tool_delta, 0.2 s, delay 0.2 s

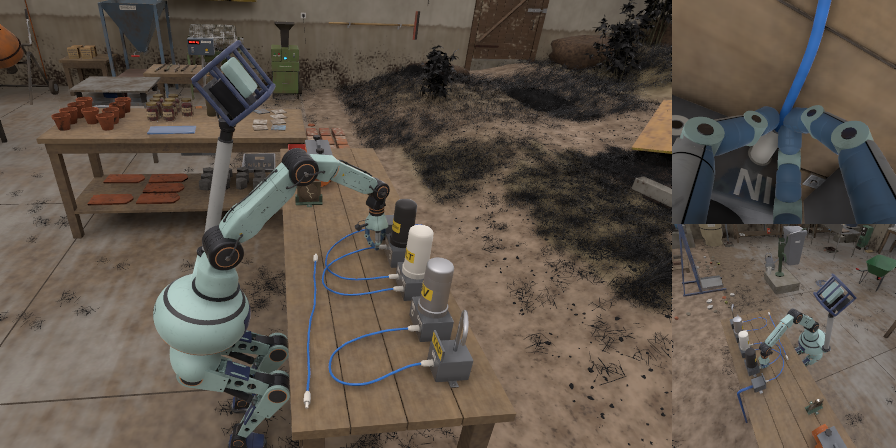R 201 974 1533, 7 100 0, -6 1 100, 2, tips 0 -13 146, 8 4 147, 0 5 145. Base. Camera 1015, 2 50 87, 100 -4 0

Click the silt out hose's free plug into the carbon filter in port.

R496500500500498500556t500539468i456476446m538473447 B500500500
